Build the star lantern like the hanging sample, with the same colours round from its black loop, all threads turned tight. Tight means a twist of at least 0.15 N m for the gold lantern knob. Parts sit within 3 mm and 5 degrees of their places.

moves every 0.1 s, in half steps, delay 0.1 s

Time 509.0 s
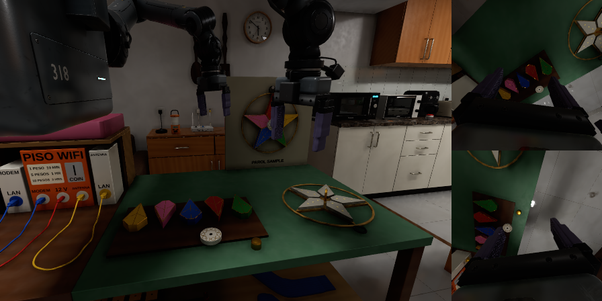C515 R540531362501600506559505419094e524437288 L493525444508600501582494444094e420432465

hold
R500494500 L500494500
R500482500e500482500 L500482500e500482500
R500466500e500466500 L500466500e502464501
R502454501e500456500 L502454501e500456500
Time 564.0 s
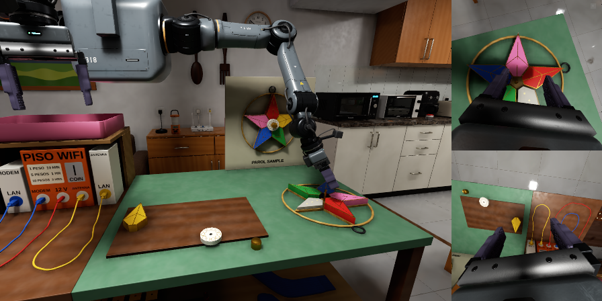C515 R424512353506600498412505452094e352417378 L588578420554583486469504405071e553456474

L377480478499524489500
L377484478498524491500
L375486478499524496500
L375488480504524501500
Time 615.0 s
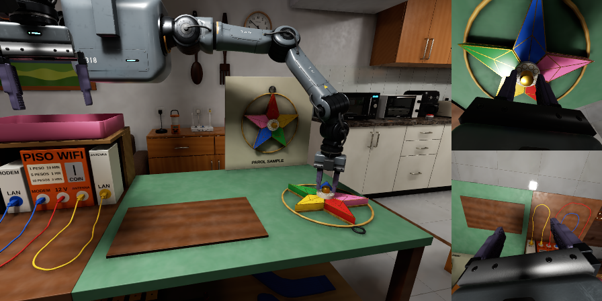C515 R424511353506600498412504452094e352417378 L593590428500600500595500470040e554464462

L500500500500386500500
L500500500500386500500
L500500500500386500494
L500500500500384500500
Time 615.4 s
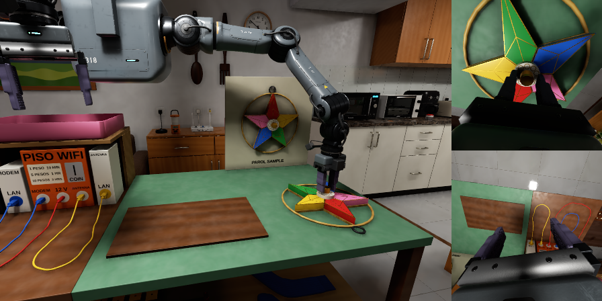C515 R424511353506600498412504452094e352417378 L593590428500600500584500554040e554464462

L500500500500388500500
L500500500500426500500
L500500500500472500492
L500500500500494500500
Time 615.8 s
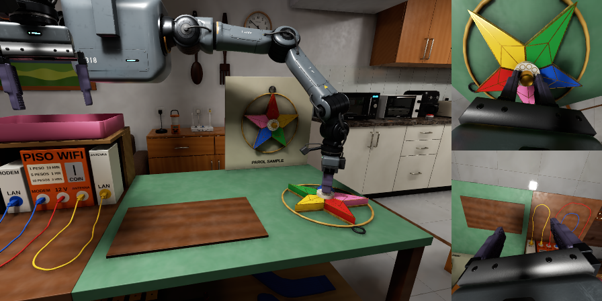C515 R424511353506600498412504452094e352417378 L593590428500600500534500594028e554464462

L500500500500500500492
hold
L500500500500500500492
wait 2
L500502500500548500500
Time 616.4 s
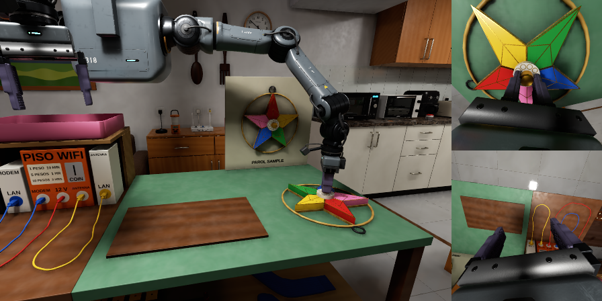C515 R424511353506600498412505452094e352417378 L593590428500600500533500595027e554464462

L500504500500598500500
L500504500500614500500
L500504500499614502500
L500504500499614502500
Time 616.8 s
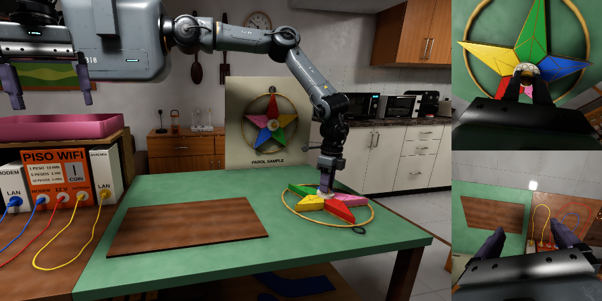C515 R424511353506600498412505452094e352417378 L593590428500600500585500552027e554464462

L500504500500616500500
L500504500500616500500
L500504500500616500500
L500504500500616500500
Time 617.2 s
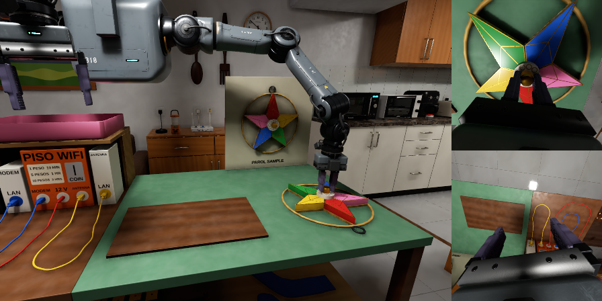C515 R424511353506600498412505452094e352417378 L593590428500600500595500469027e554465462

L500504500500614500500
L500504500500614500500
L500504500500616500500
L500504500500616500500
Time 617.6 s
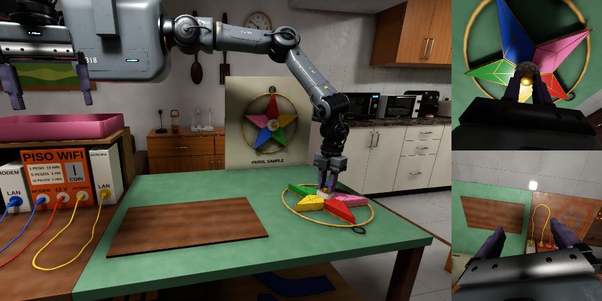C515 R424511353506600498412505452094e352417378 L593590428500600500537500407027e554465462

L500504500500616500500
L500504500500616500500
L500504500500616500500
L500504500500614500500
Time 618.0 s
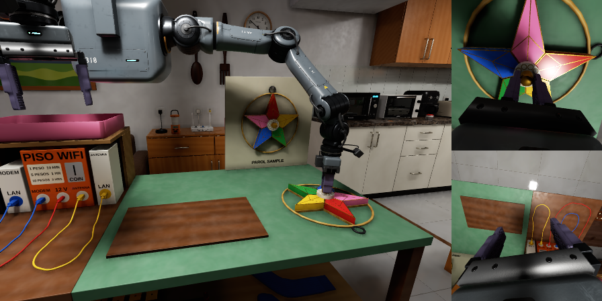C515 R424511353506600498412505452094e352417378 L593590428500600500443500418027e554464462

L500504500500614500500
L500504500500616500500
L500504500500616500500
L500504500500616500500
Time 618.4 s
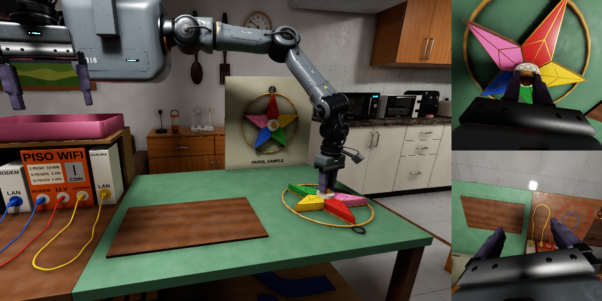C515 R424511353506600498412505452094e352417378 L593590428500600500402500480027e554464462

L500504500500616500500
L500504500500616500500
L500504500500606500500
L500504500500566500500
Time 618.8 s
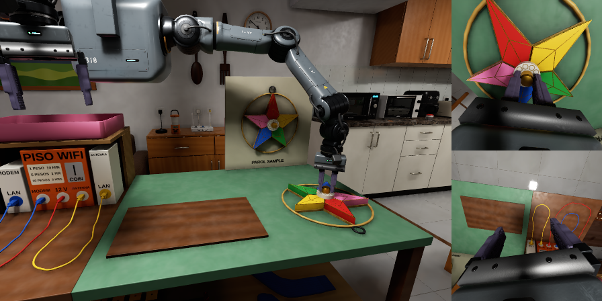C515 R424511353506600498412505452094e352417378 L593590428500600500421500561027e554464462

L500504500500524500500
hold
hold
L500500500
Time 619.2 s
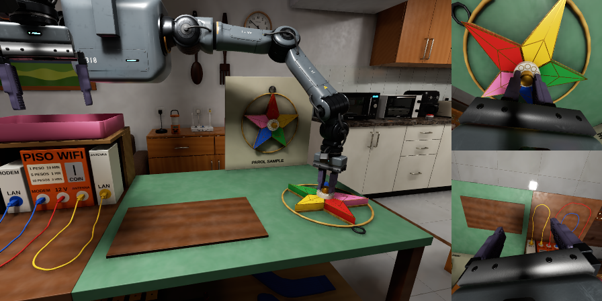C515 R424511353506600498412504452094e352417378 L593590428500600500434500575027e554464462

hold
hold
hold
L500500500500500500513
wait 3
L500500500500496500500
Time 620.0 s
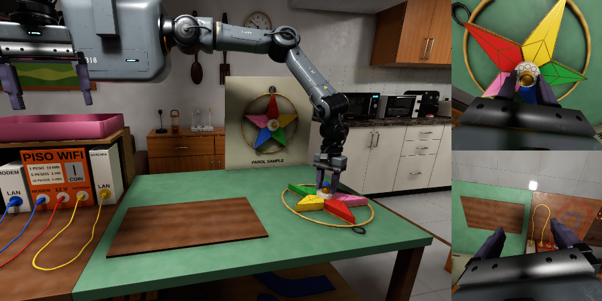C515 R424511353506600498412504452094e352417378 L593590428500600500434500575040e554464462

L500500500500462500500
L500502500500416500500
L500502500500392500500
L500500500500386500500
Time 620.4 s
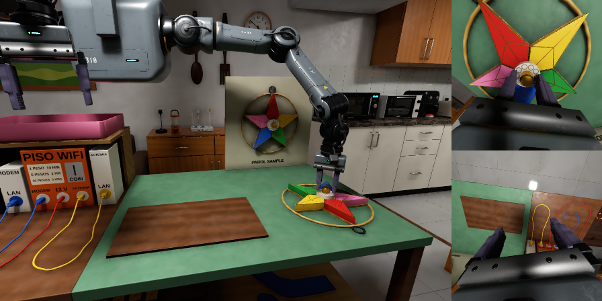C515 R424511353506600498412504452094e352417378 L593591428500600500405500532040e554465462

L500498500500386500500
L500498500500386500500
L500498500500386500500
L500500500500386500500
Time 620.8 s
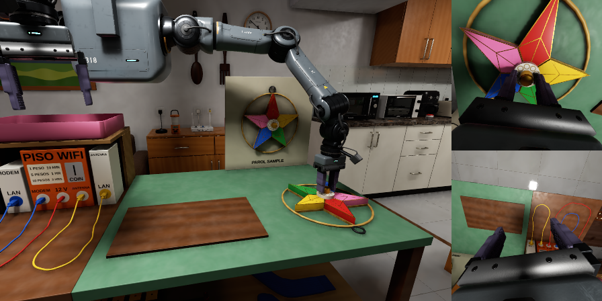C515 R424511353506600498412504452094e352417378 L593590428500600500421500439040e554464462

L500500500500386500500
L500500500500386500500
L500500500500386500500
L500500500500386500500
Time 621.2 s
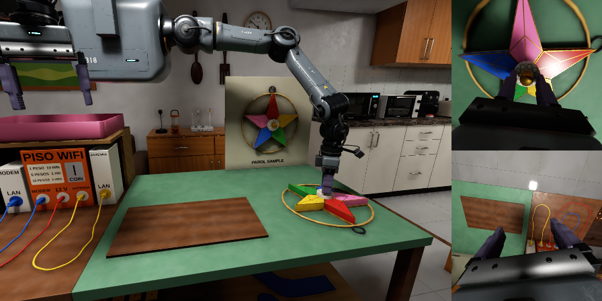C515 R424511353506600498412505452094e352417378 L593590428500600500485500401040e554464462

L500500500500386500500
L500500500500384500500
L500500500500384500500
L500500500500386500500
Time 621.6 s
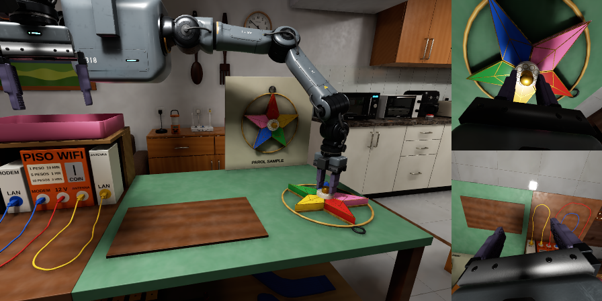C515 R424511353506600498412504452094e352417378 L593590428500600500567500425040e554464462

L500500500500386500500
L500500500500386500500
L500500500500386500500
L500500500500386500500
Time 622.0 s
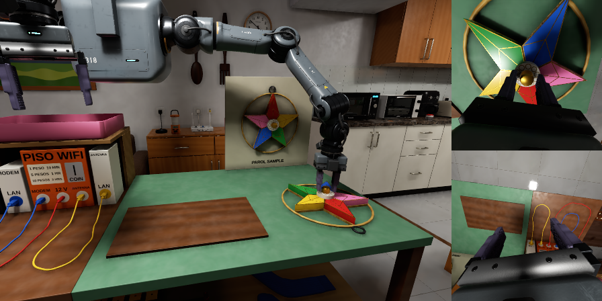C515 R424511353506600498412504452094e352417378 L593590428500600500600500503040e554464462

L500500500500386500500
L499500502500386500494
L500500500500386500500
L500500500500388500500
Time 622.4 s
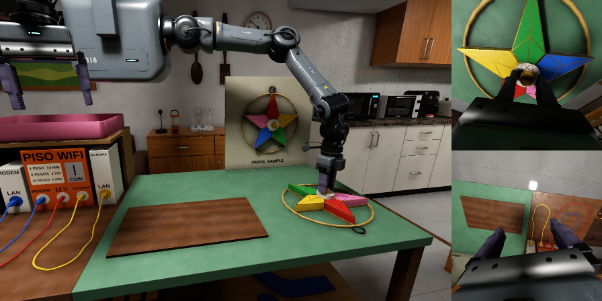C515 R424511353506600498412505452094e352417378 L593590428500600500554500584040e554464462

L500500500500426500500
L500500500500472500500
L501500498500494500492
hold
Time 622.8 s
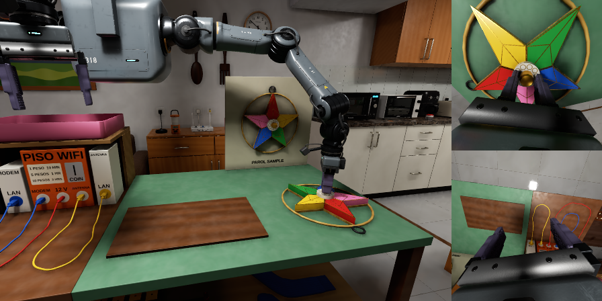C515 R424511353506600498412505452094e352417378 L593590428500600500532500595028e554465462

L500500500500500500492
hold
L500500500500500500492
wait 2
L500502500500548500500
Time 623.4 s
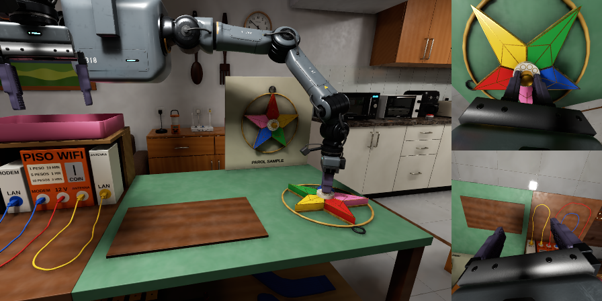C515 R424511353506600498412505452094e352417378 L593590428500600500537500593027e554465462

L500502500500596500500
L500504500500612500500
L500504500500614500500
L500504500500616500500
